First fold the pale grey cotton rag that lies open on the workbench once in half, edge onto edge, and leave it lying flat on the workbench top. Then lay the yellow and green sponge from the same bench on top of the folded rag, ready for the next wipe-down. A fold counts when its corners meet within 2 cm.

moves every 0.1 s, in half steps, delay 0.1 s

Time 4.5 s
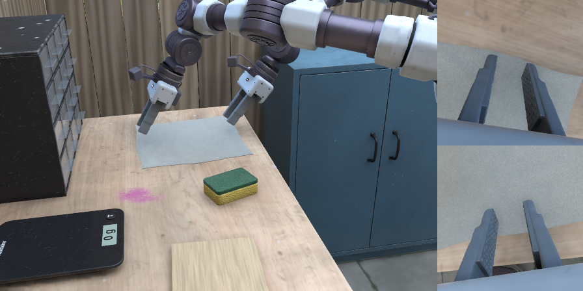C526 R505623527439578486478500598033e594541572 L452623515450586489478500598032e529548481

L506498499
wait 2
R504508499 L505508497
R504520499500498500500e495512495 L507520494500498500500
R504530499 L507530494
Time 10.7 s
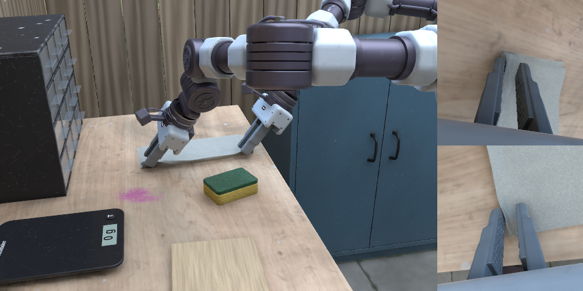C526 R512630495438578486478500597017e585549554 L460629484443580520488468594016e526551418

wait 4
L502496501
L500496502
hold
hold
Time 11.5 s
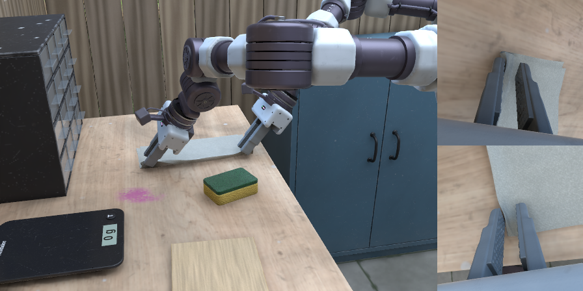C526 R512630495439578486478500597017e585549554 L459629484444580520488468594016e526551418

hold
R504480499 L502480501
R504458501 L504458501500500500540
R511434501501500498500 L515434494501498498540
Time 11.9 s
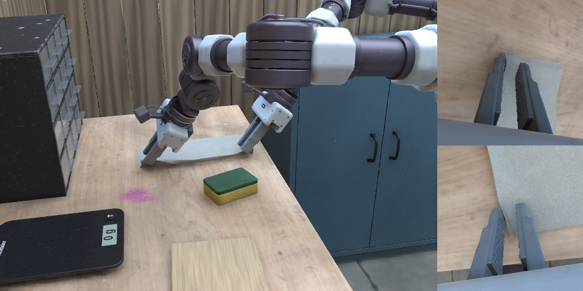C526 R512628495439578486478500597017e585548554 L459626485443580520488468594016e526550418

R519422503501500496500e512444499 L531422484500496492540
R537434507501500489500 L559440465497492478540
R555458513504500484500 L588466447496488466540e516468480
R564472515505500480500 L601488436494484460540e517474475
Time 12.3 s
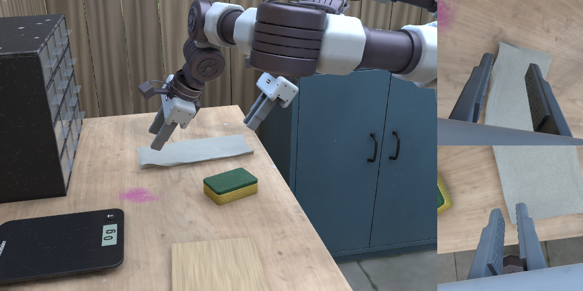C526 R518614496443581487478500597017e588538555 L467614480451586518481470594045e529544415

R566476517505500478500 L605496433492484459540e519468477
R568474516505500478500 L607504432490482459532e520464481
R570470516505500478500 L609512434490482459500e520470481
R568468516505500480500 L605520435490482459500e514484482
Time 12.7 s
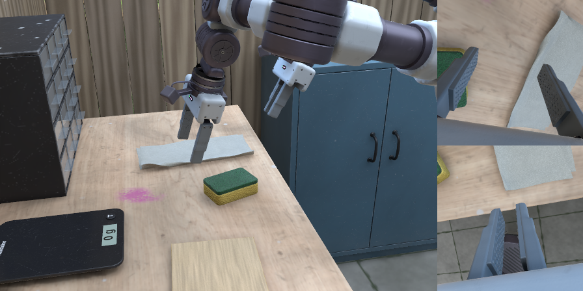C526 R531609500455589490478500597017e591530557 L488614466475596509464482591081e533537409

R564470515505500480500 L596524439488484462500e508498484
R548478511504500484500 L575520453491488471500e506498490
R531486507501500489500 L549514471493492481500e505492497
R517494504 L526506487
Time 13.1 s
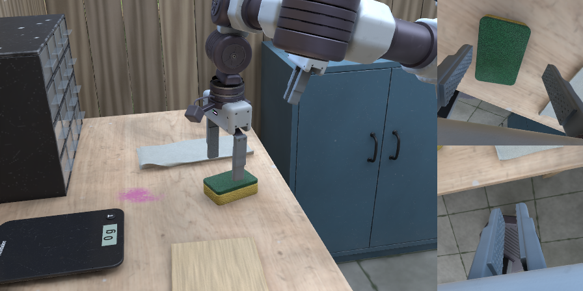C526 R542603502466594492478500597017e595523558 L505618455496600501452497588091e536536404

L511502495
L506498499500500498500
L504498499
hold
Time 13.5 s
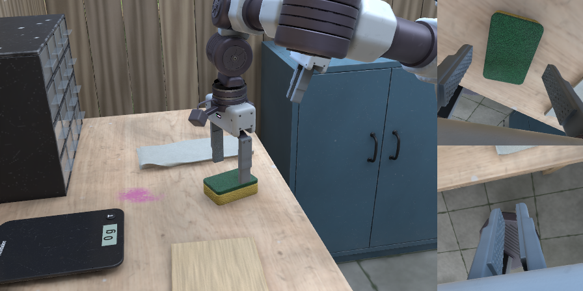C526 R543603502467594492478500597017e595522559 L507618454500600500451500587091e537535404

hold
hold
hold
R502500501
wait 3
L504510501
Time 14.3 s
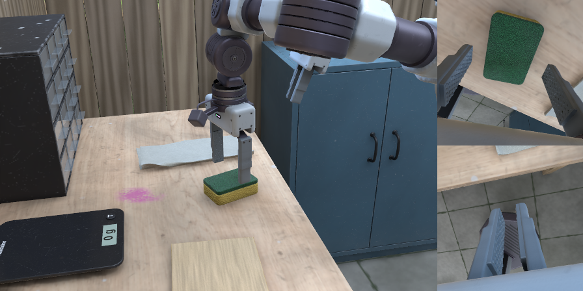C526 R543603502467594492477500597017e595523559 L507619454500600500451500587091e537535404

L504524501
L504538499
L502546500
L502540500
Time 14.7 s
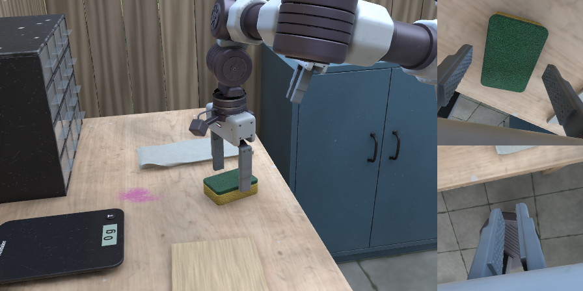C526 R543603503467594492478500597017e595523559 L507624454500600500451500587091e536537404

L502524501
L504508501
hold
hold
